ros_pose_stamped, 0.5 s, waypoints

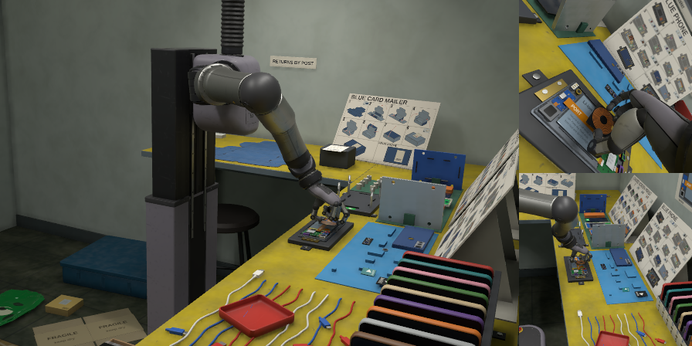R 396 -79 30, 0 0 -100, 100 1 0, 25, tips 13 14 90, 14 65 91, 5 38 54, -9 35 48. Base. Camera 831 -1435 515, -42 88 -24, 90 44 4
pose: {position: {x: 0.3959, y: -0.0790, z: 0.0301}, orientation: {x: -0.704, y: -0.711, z: 0.000, w: 0.001}}
gripper: {position: 0.0245}
thumb: {thumb_x: 0.0129, thumb_y: 0.0143, thumb_z: 0.0903}
index: {index_x: 0.0137, index_y: 0.0653, index_z: 0.0914}
middle: {middle_x: 0.0050, middle_y: 0.0376, middle_z: 0.0544}
ring: {ring_x: -0.0090, ring_y: 0.0355, ring_z: 0.0478}
base: {forward: 0.0000, left: 0.0000, turn_left: 0.000}

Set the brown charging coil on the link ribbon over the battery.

pose: {position: {x: 0.3815, y: -0.0678, z: 0.0262}, orientation: {x: -0.705, y: -0.709, z: -0.001, w: 0.002}}
gripper: {position: 0.0094}
thumb: {thumb_x: 0.0139, thumb_y: 0.0173, thumb_z: 0.0903}
index: {index_x: 0.0142, index_y: 0.0611, index_z: 0.0904}
middle: {middle_x: 0.0050, middle_y: 0.0376, middle_z: 0.0543}
ring: {ring_x: -0.0090, ring_y: 0.0355, ring_z: 0.0477}
base: {forward: 0.0002, left: 0.0000, turn_left: 0.000}
